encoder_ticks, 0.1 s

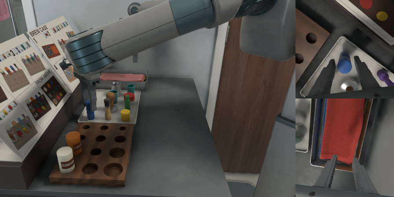R joints 78 -12 -87 34 79 -83 -2, 733 103 143, 0 0 -100, 75 -66 0, 39. L joints 44 66 -59 97 71 -80 -59, 531 499 68, 0 0 -100, 100 6 0, 48. Torso joints 795. Base. Camera -319 894 571, 68 -57 -46, -64 -77 1
2939,1915,1060,2440,2948,1100,2020,39,2543,2802,1381,3152,2857,1138,1374,48,795,0,0,2048

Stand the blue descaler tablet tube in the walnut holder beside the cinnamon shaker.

2939,1915,1060,2440,2948,1100,2020,39,2538,2798,1379,3144,2852,1146,1372,48,795,0,0,2048
